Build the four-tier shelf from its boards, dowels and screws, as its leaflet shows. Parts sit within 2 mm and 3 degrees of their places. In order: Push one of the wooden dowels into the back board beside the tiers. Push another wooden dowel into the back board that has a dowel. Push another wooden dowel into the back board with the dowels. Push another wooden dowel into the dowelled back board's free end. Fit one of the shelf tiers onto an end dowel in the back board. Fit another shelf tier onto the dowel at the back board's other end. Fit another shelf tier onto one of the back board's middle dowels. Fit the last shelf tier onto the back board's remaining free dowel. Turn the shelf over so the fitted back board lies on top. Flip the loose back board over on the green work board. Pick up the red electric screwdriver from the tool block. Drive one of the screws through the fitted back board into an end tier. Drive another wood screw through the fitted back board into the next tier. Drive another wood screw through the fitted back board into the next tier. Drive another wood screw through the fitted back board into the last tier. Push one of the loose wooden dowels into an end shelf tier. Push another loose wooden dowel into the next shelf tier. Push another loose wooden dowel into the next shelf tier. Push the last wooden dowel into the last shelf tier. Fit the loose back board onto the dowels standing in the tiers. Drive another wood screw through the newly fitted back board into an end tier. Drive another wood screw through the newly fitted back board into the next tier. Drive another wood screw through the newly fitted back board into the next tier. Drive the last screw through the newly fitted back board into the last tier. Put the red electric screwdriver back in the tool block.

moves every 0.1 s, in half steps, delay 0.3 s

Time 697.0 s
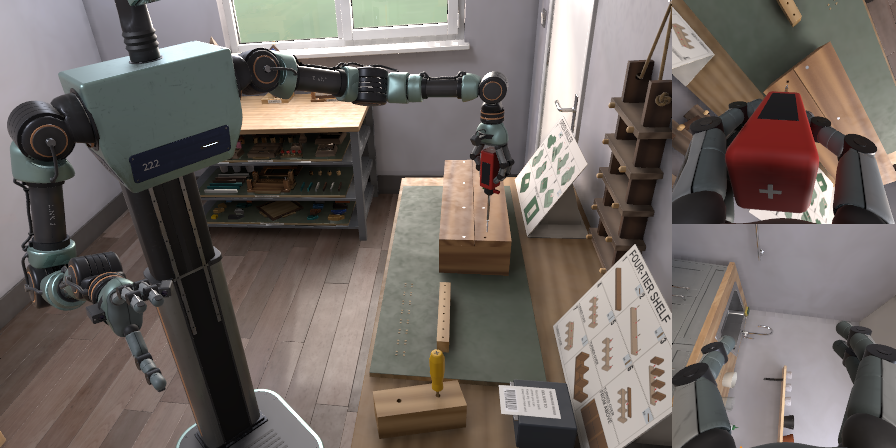C531 R426621379565498424512402512112t500435646i512565647m488564647e335657472 L589666571500600493438506578035t500525644i512472647m488473646e512605594

L493492499
hold
hold
hold
hold
hold
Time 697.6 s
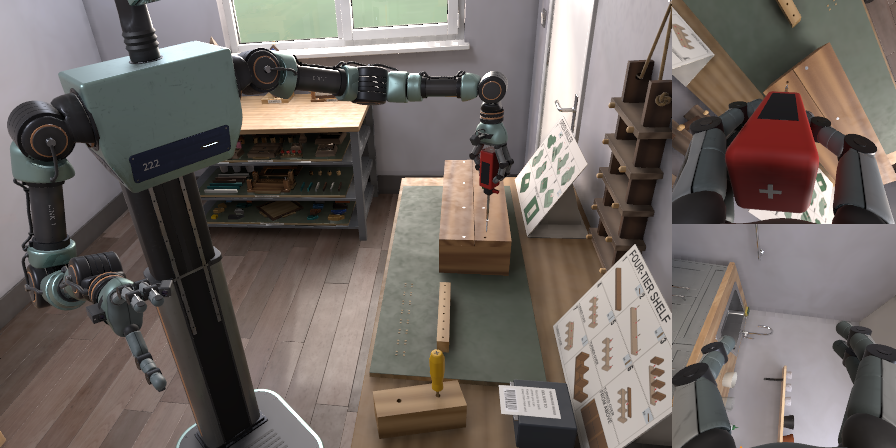C531 R426621379565498424512402512112t500435646i512565647m488564647e335657472 L589666571500600493438506578035t500525644i512472647m488473646e512604595

hold
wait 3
L493496496
L490498494
L490500494
L491502498
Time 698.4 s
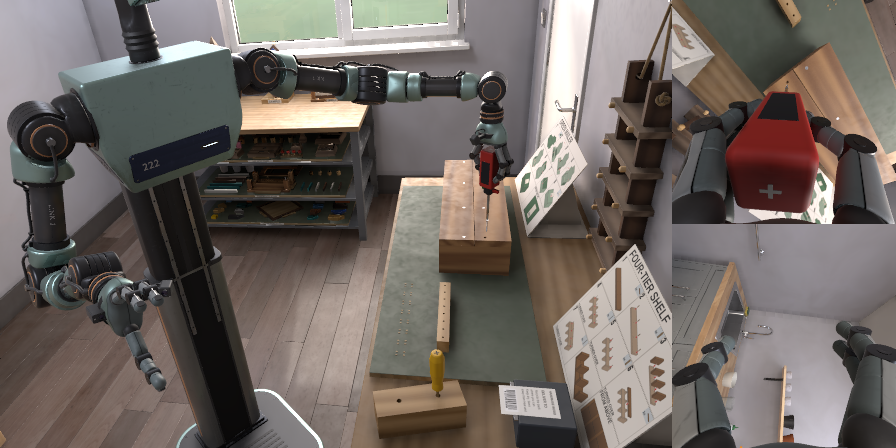C531 R426621379565498424512402512112t500435646i512565647m488564647e335657472 L589666571500600493438506578035t500525644i512472647m488473646e511604595

L493504499
L494504500
L497504500
L497504500
L494504500
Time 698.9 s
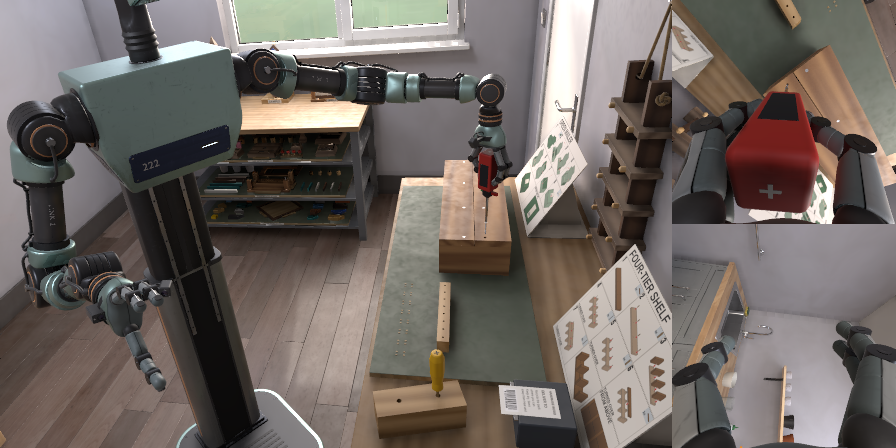C531 R426621379565498424512402512112t500435646i512565647m488564647e335657472 L588667570500600493438506578035t500525644i512472647m488473646e511605596

L494504500
L494504500
L494506500
L494506500
L497506500
